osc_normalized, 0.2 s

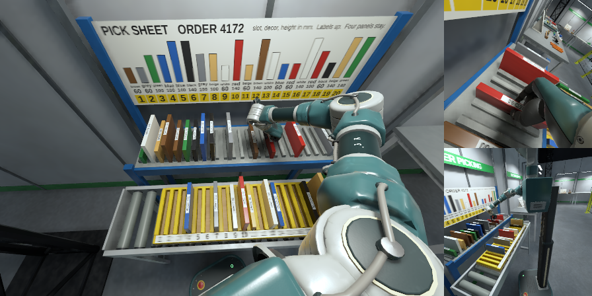R 511 -499 956, 16 -7 -98, -40 -92 0, 6, tips 15 32 125, 15 63 126, 6 44 74, -10 40 66, -21 39 60. Base. Head -26 52. Camera 121 -39 1578, 55 -27 -79, -44 -90 0

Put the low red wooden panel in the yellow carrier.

[0.000, 0.000, 0.000, 0.000, 0.000, 0.000, 1.00, 0.019, 0.176, -0.079, 0.030, -0.173, -0.078, 0.000, 0.000, -0.019, 0.000, 0.000, -0.015, 0.001, -0.003, -0.016, 0.000, 0.000, 0.000, 0.000, 0.000]
